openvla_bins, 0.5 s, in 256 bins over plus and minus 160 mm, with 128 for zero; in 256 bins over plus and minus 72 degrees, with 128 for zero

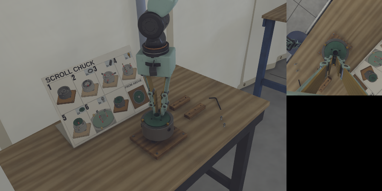R 61 48 1012, 8 83 56, -95 -11 31, 17. Camera 1597, -8 -83 -56

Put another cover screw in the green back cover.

179 107 128 128 122 125 36
